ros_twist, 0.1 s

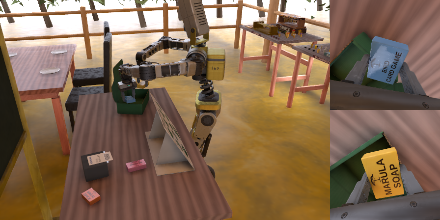R 445 -88 141, 0 0 -100, -96 28 0, 54. L 477 164 145, 2 -13 -99, 79 60 -7, 58. Base. Camera -50 1798 906, 16 -88 -45, -99 -17 -2

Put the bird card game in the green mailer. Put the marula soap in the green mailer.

right_twist: {linear: {x: 0.100, y: -0.079, z: -0.001}, angular: {x: 0.01, y: -0.03, z: 0.79}}
right_gripper: {position: 0.052}
left_twist: {linear: {x: 0.007, y: -0.196, z: 0.000}, angular: {x: -0.19, y: -0.25, z: -1.49}}
left_gripper: {position: 0.056}
cmd_vel: {linear: {x: 0.000, y: 0.000}, angular: {z: 0.00}}
